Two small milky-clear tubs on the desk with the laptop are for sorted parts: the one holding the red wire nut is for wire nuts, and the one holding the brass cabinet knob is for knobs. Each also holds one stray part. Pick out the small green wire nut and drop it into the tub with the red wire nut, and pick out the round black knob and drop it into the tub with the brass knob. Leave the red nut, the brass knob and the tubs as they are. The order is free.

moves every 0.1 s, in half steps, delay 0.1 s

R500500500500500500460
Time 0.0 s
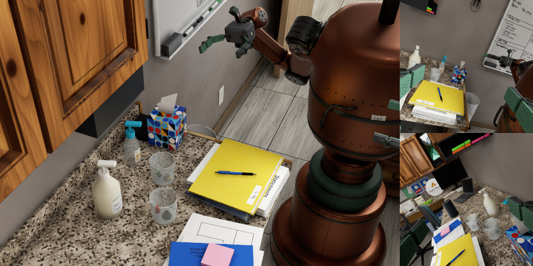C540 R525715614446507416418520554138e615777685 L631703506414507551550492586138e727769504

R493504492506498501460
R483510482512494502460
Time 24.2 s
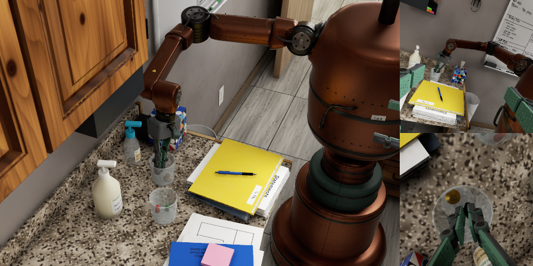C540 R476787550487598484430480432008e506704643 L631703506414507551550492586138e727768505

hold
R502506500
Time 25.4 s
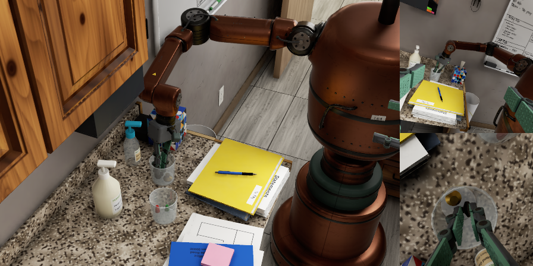C540 R476789550487598484430479432015e506705643 L631703506414507551550492586138e727769505

R502420500500500502500
R506412501499500504500
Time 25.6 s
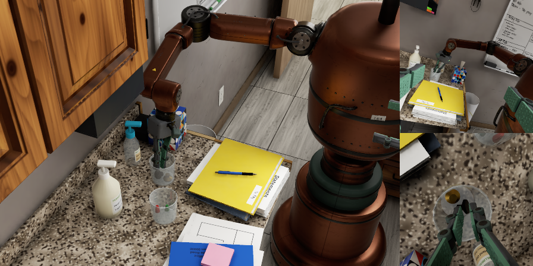C540 R476783550487598483430479432015e506703643 L631703506414507551550492586138e727769505

R516416501499500506500
R531424498498500510500
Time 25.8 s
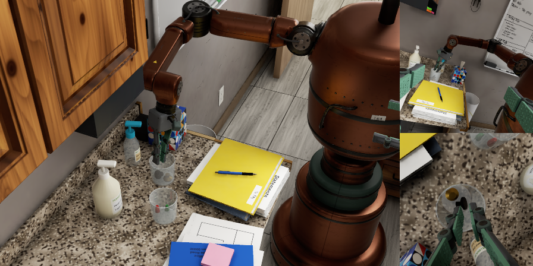C540 R477774550485597483430477432015e506696645 L631703506414507551550492586138e727769505

R554438497498500512500
R578454496497500514500
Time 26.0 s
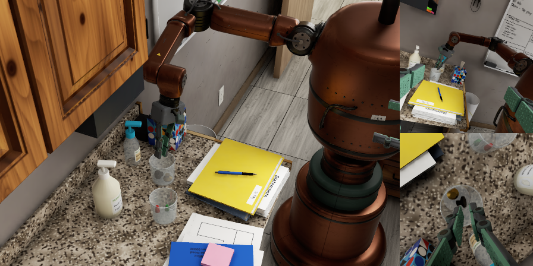C540 R479770550483597483431476432015e507694645 L631703506414507551550492586138e727769505

R601468497495502515540
R619478496494502517540
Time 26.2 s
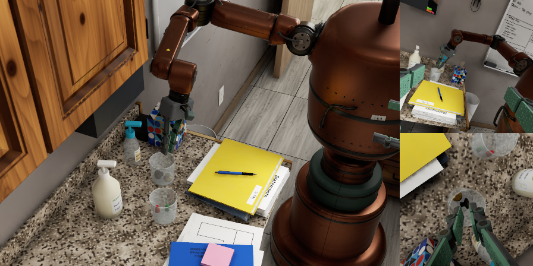C540 R488766549477596481432471433016e508687647 L631703506414507551550492586138e727769505

R626484496494500519540
R626486496494500519540
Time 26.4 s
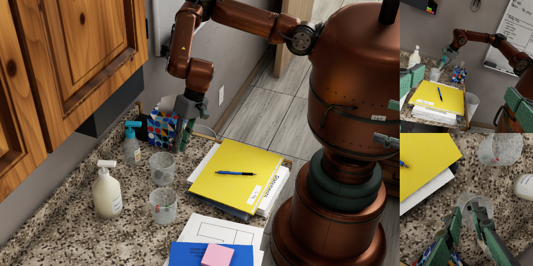C540 R496764549473594480433467434025e509685647 L631703506414507551550492586138e727769505

R609488494494500517540
R585490495495502513500
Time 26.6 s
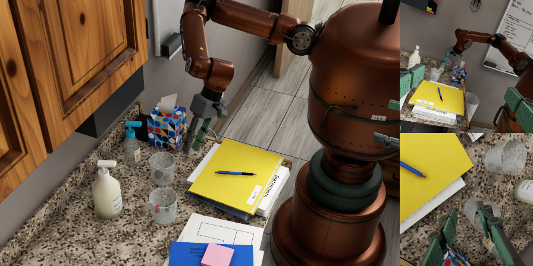C540 R509763549466592478436461434047e508687645 L631703506414507551550492586138e727768505

R554494497
R527496499
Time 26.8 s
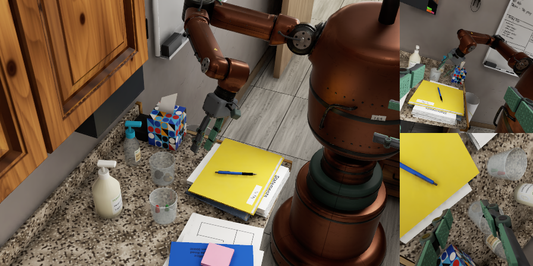C540 R513763548464590477436458435061e507689644 L631703506414507551550492586138e727768505

hold
hold
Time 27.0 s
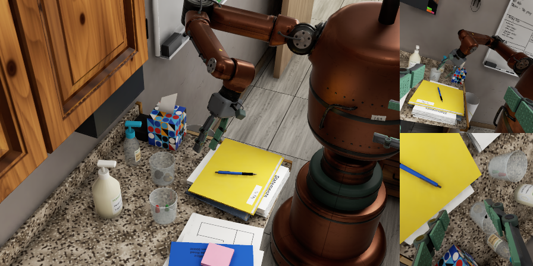C540 R515762548463590477436458436069e507691643 L631703506414507551550492586138e727768505

R502500500
hold
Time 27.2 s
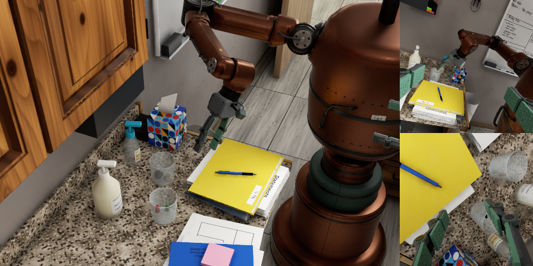C540 R515762548463590477436458435070e507691643 L631703506414507551550492586138e727768505

hold
hold
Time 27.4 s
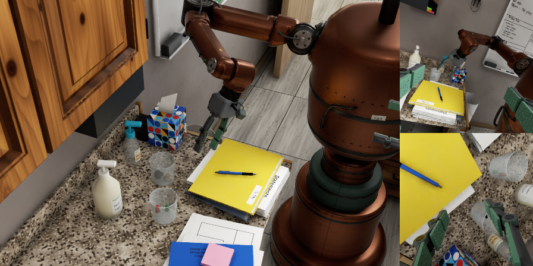C540 R516762548463590477436458435070e506691643 L631703506414507551550492586138e727768505

hold
hold
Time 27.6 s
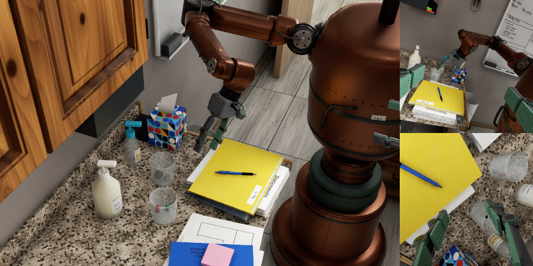C540 R516762548463590477436458435070e506691643 L631703506414507551550492586138e727768505

hold
hold
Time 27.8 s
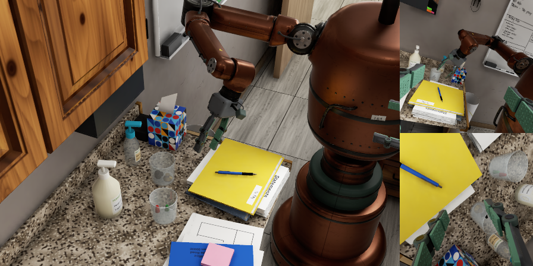C540 R516762548463590477436458435070e506691643 L631703506414507551550492586138e727768505

done
